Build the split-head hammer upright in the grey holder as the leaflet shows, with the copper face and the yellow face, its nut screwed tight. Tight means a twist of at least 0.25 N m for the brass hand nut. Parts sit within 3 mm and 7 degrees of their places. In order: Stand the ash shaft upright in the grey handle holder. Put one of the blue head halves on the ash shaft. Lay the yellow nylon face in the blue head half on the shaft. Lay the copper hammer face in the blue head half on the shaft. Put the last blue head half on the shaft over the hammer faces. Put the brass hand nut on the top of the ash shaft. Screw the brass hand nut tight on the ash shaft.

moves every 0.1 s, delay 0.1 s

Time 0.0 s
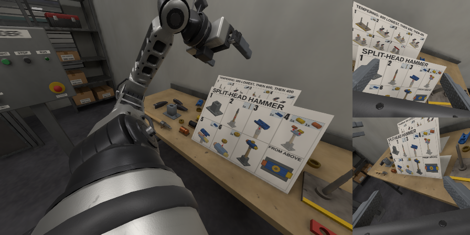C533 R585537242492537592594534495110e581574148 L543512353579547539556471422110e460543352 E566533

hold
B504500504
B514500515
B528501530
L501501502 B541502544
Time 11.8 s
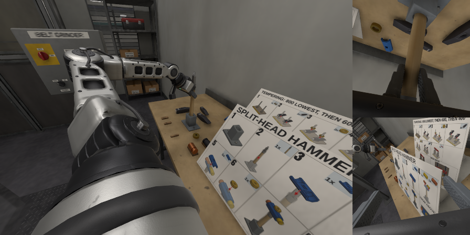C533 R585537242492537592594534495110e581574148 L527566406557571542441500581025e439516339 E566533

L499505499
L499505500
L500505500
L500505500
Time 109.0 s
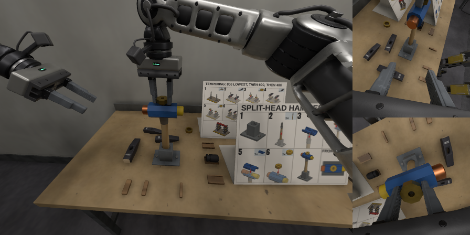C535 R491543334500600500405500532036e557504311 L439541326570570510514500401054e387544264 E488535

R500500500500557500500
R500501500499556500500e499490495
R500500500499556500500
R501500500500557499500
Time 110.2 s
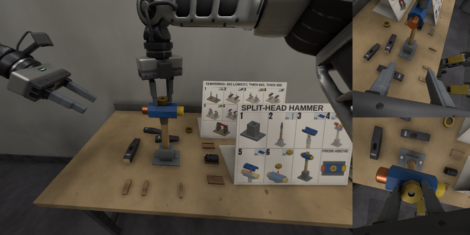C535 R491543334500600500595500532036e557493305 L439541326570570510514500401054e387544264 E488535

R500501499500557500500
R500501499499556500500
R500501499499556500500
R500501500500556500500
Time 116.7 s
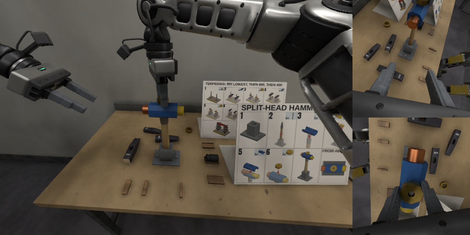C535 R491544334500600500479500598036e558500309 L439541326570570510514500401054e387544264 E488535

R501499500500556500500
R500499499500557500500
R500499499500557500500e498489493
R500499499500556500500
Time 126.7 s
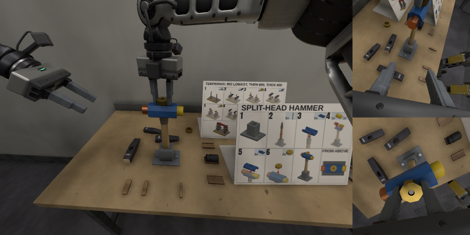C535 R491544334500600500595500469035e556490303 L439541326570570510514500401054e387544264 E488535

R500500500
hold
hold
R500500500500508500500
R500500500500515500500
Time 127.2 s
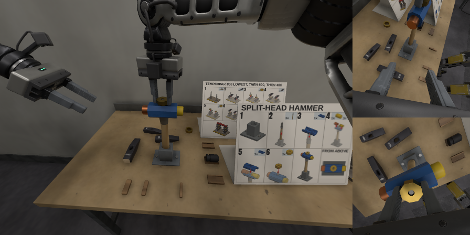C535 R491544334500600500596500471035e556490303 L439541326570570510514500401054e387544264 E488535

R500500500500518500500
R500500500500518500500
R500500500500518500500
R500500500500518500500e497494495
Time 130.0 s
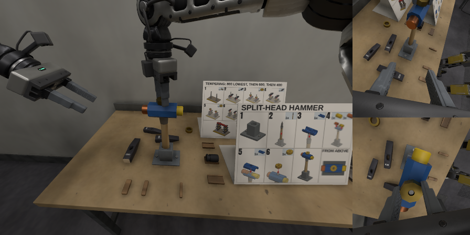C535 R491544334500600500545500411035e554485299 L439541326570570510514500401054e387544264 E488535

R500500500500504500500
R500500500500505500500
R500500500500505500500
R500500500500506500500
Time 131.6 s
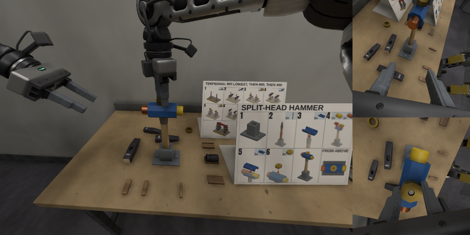C535 R491544334500600500542500409035e554485299 L439541326570570510514500401054e387544264 E488535

hold
hold
R500494500
R501482499
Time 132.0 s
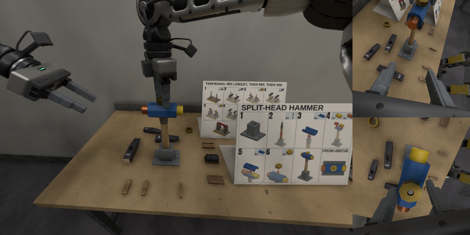C535 R491543334500600500543500410052e554485299 L439541326570570510514500401054e387544264 E488535

R506475493503496501500
R515476484509489503500
R523482477513484504500
R525487473515481505500
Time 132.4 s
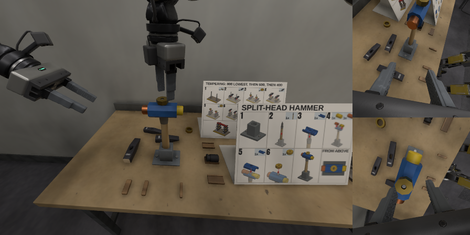C535 R495534330497600509552509415052e559480295 L439541326570570510514500401054e387544264 E488535

R525491472515481505500
R525492472515481505500
R524493473514481504500
R522493474513482504500e545514483
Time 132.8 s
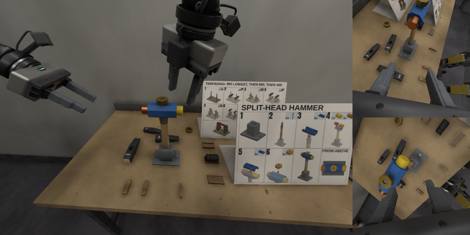C535 R506530318484595528571531437052e581478285 L439541326570570510514500401054e387544264 E488535

R518494478511485503500e538520492
R514495484508490502500e527521499
R508498491504494501500e516515502
hold
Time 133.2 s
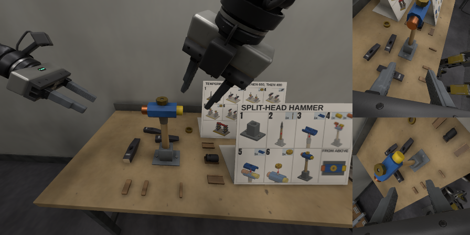C535 R513527310473588538580542458052e598485280 L439541326570570510514500401054e386544264 E488535

R501500499
R500500500500500500500
hold
hold
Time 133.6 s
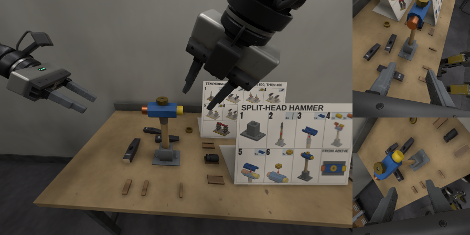C535 R513528309473588538581543459052e599487280 L439541326570570510514500401054e387544264 E488535

hold
hold
hold
hold
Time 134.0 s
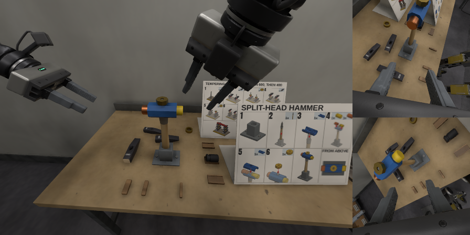C535 R513528309473588538581543459052e599487280 L439541326570570510514500401054e387544264 E488535

done
